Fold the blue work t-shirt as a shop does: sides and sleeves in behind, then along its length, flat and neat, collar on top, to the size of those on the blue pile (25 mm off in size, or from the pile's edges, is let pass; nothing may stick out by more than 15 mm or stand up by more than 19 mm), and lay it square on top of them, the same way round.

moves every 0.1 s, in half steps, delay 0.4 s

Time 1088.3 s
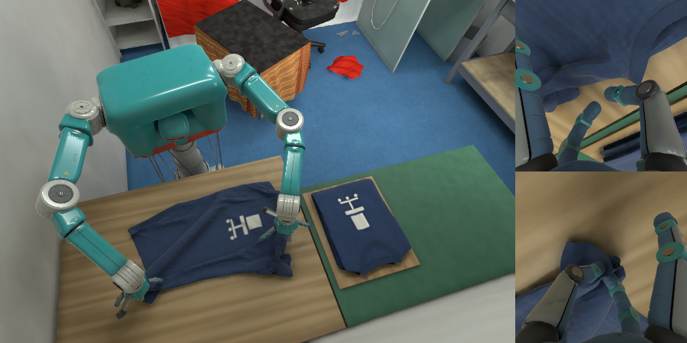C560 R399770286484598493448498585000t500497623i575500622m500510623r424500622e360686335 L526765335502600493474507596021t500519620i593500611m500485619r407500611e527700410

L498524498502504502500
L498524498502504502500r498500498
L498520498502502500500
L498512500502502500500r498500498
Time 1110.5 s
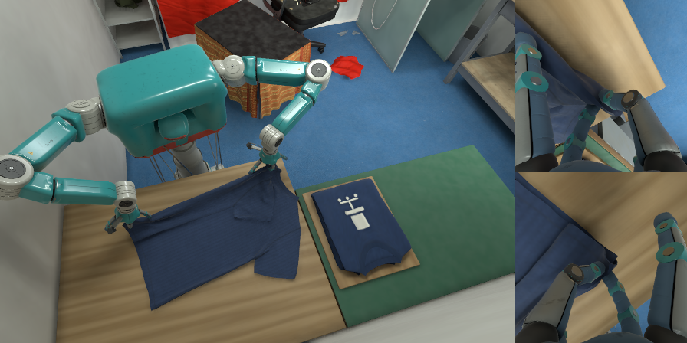C560 R379762346473596491458496591000t500497623i575500622m500510623r424500621e340663340 L513765410498600503458496590000t500506622i585500618m500492624r415500618e557690462

hold
hold
hold
R498498502 L501498504
R499500504 L499500506
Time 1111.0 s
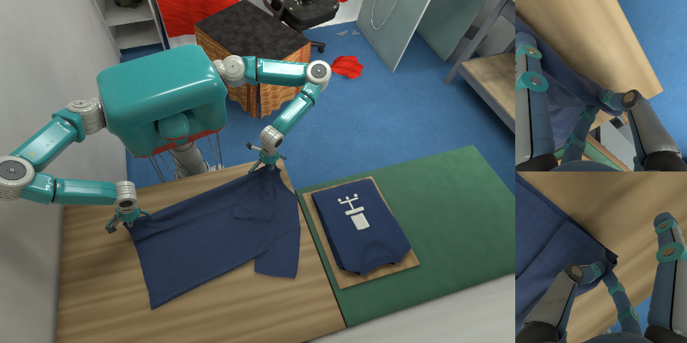C560 R379763347473596493459495591000t500497623i575500622m500510623r424500621e340664340 L513767411498600505458495590000t500506622i585500618m500492623r415500618e557690462

R497504509500498498500 L497504509
R496508511 L496506511498500498500
R494510513497500496500 L496510513
R494510515497500496500 L496512513498498498500
R494510515497498496500 L496510513496498499500
R496512513497498496500 L496510515496500499500
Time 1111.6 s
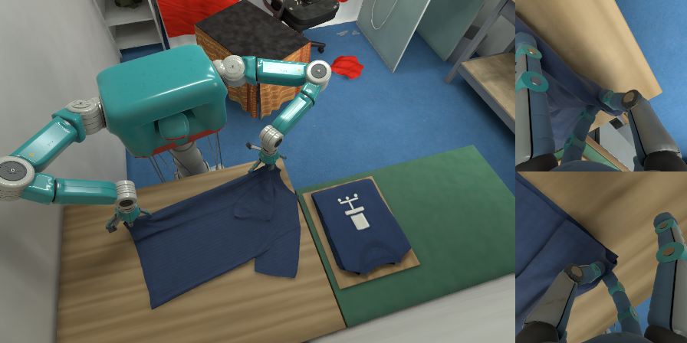C560 R379764348474596492458496591000t500497623i575500622m500510623r424500621e340664340 L513768412498600504458495590000t500506622i585500618m500492623r415500618e557690463

R496512513499500496500 L496512515
R496512513499500496500e502506498 L496512513496500499500e499502506
R494514511497498494500 L496512513496500499500e501500506
R496512511495498495500 L498512512495500497500
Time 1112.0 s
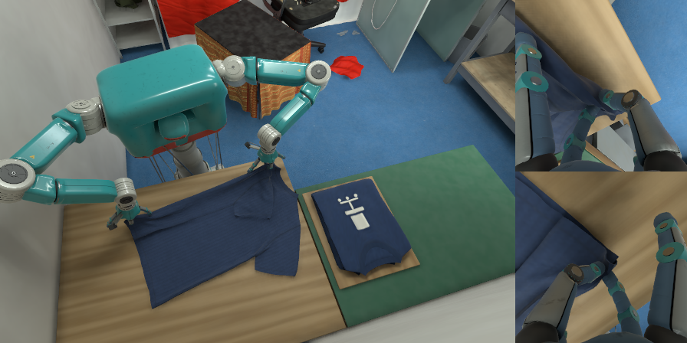C560 R378767351476597490457498590000t500497623i575500622m500510623r424500621e339666339 L512770414499600501457498590000t500506622i585500618m500492623r415500618e557692464

R496512511495500495500 L496512511495500497500
R497510509497500496500 L497510509496500499500
R497506507499500496500 L499506506
R499502504 L499502506498500498500
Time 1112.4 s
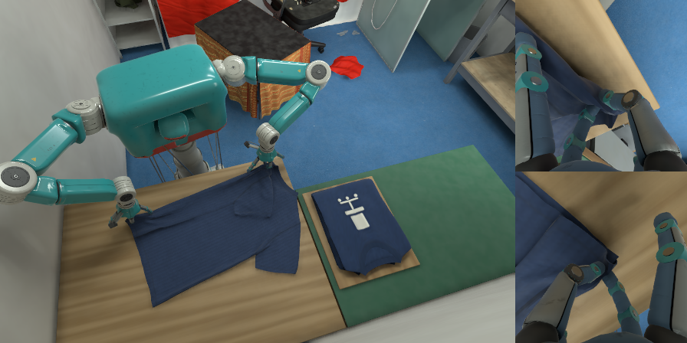C560 R377770353480597489456501590000t500497623i575500622m500510623r424500621e339668339 L511774417501600499457501590000t500506622i585500618m500492624r415500618e557692466

L499500504
R498498500498500500500
hold
hold
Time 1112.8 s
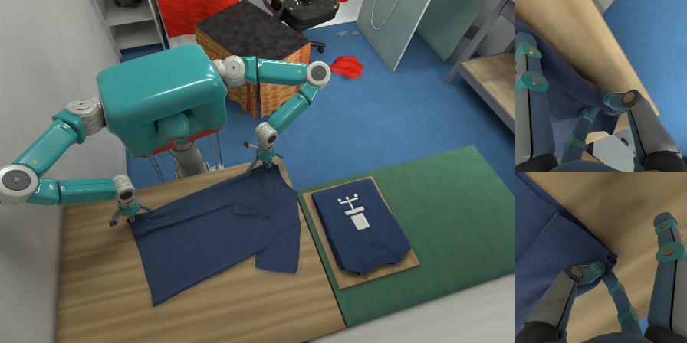C560 R377773355483598487457504590000t500497623i575500622m500510623r424500621e338671338 L511776418502600496457504590000t500506622i585500618m500492624r415500618e557694467

R500498502t500530473i501500500m500459458 Lt500470474m500540457
R499498504502500502500t500519483i506500497m500468473r495500498 L499498504502500502500t500480484i503500498m500531472r497500498
R499496506504500501500t500496496i514500492m500493492r489500494 L499496506t500502496i507500495m500505492r493500495
R499496506504500501500t500479500i515500491m500514499r483500489 L499496506504500501500t500519500m500484499
R497496507502500502500t500477501i513500492m500520501r485500490 L497496507505500503500t500522501i509500492m500480500r491500492
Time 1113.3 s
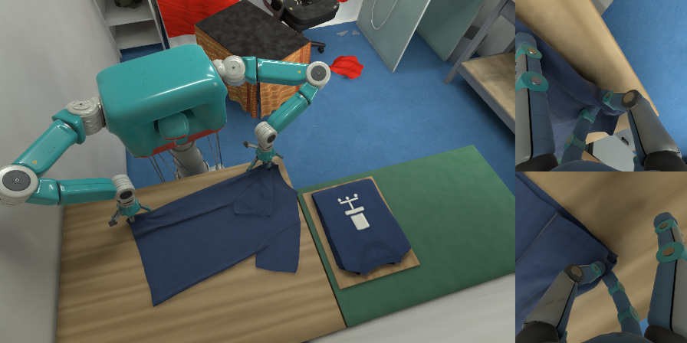C560 R377773355483598487457505590000t500497623i575500622m500510623r424500621e338671338 L511776418503600495457505590000t500506622i585500618m500492624r415500618e557694467

R497496507502500502500t500480502i509500493m500521503r489500492 L497496507505500503500t500519502m500479503
R497496509505500503500t500492501m500511502r494500495 L499494506t500507501m500489502
R499496508505502503500t500499500m500503500r498500498 L497496507504500501500i505500495m500497501r494500495
R499496506504502501500i503500497 L497496507504500501500t500499500
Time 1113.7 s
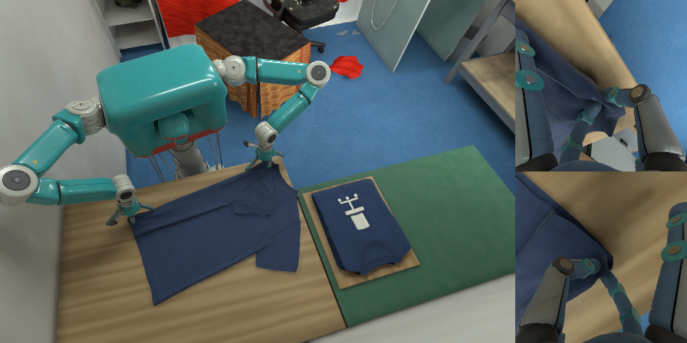C560 R376773356482598489457502590014t500485622i589500615m500512620r412500615e338671338 L510776420501600498457502590014t500516621i590500614m500488620r410500614e557694467

R497498507504500501500i503500497m500499500r498500498 L497496507504500501500t500499500i505500495r497500497
R497498507504500501500t500501500i503500497 L497496509505500503500i503500497r498500498
R497496509 L497496509i503500497
R499496506502500502500 L499496506502500502500
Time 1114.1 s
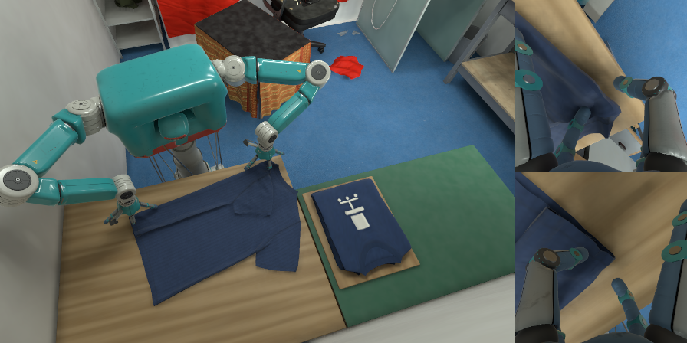C560 R376772358480598492457499590041t500472623i593500611m500527623r405500610e338671338 L510776421499600501457499590041t500527623i593500612m500473623r406500611e557694468

R499496504502500502500 L499496504
R500494502 L500492502502500500500
R500488500502500502500 L500486500502500502500
R500478500503500504500 L500476498502500502500
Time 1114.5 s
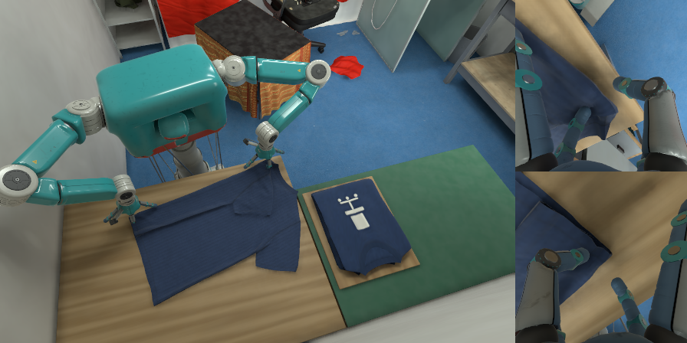C560 R375772359479598495457496590039t500473623i593500611m500526623r406500610e338671338 L509775422498600504457496590040t500527623i593500612m500473623r406500610e557693468

R502472498503502504500 L500468498504500501500
R502470498503502504500 L500462500504500501500
R500468498503500504500e503474510 L502460498504500501500
R500466498503500506500e501474508 L502460498504500501500
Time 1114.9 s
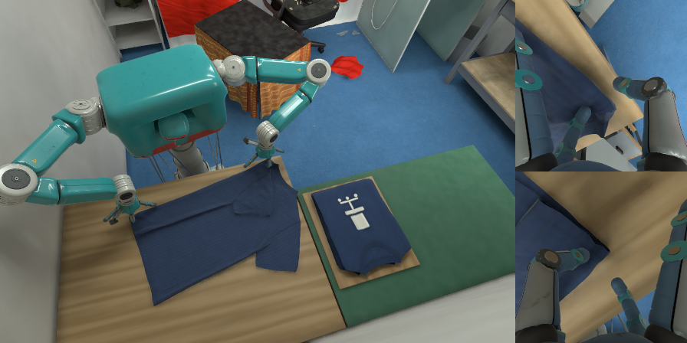C560 R375771359478597497457493590039t500473623i593500611m500526623r406500610e338670338 L509773423497600505457494590040t500527623i593500612m500473623r405500610e557692468

R502466498503500506500e499480508 L502462498504500501500
R502468498503500506500e497482507 L500464498505500503500
R500470498503500504500e499484508 L502466498505500503500
R500476500502502502500 L502474498
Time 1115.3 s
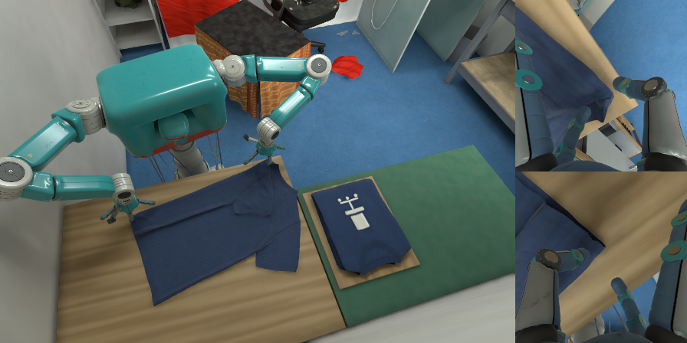C560 R375764359475597499458490590039t500473623i593500611m500526623r406500610e338665340 L509765422496600509457490590040t500527623i593500612m500473623r405500610e557688468

R500486500502500502500 L500482500502500500500
R500492500
L500496500
hold
